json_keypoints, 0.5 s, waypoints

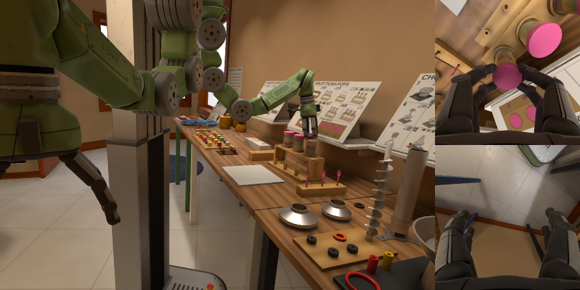R 67 -603 238, 0 0 -100, 71 70 0, 126, tips 18 -74 147, 18 74 147, -18 74 147, -18 -74 147. L 540 340 209, 25 8 -96, 23 96 14, 34, tips 19 24 146, 18 -26 146, -18 -26 146, -18 25 146. Base. Camera 317 -829 415, -17 95 -24, 98 19 5
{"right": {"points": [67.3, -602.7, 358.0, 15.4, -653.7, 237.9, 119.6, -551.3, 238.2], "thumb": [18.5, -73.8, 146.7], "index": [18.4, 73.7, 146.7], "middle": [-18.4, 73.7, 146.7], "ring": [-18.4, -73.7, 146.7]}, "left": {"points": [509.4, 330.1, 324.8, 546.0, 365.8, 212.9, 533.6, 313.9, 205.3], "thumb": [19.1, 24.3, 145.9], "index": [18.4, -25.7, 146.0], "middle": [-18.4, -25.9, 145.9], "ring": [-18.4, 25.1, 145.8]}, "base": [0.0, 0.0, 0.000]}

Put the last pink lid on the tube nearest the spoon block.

{"right": {"points": [67.2, -602.5, 358.0, 15.3, -653.7, 237.9, 119.5, -551.3, 238.1], "index": [18.4, 73.6, 146.7], "middle": [-18.4, 73.6, 146.7]}, "left": {"points": [512.1, 331.4, 314.5, 547.1, 360.1, 201.6, 538.1, 322.2, 196.0], "thumb": [18.5, 2.6, 138.1], "index": [20.4, 6.3, 133.0], "middle": [-16.4, 6.1, 132.9], "ring": [-16.4, -3.9, 133.8]}, "base": [0.1, -0.2, 0.000]}
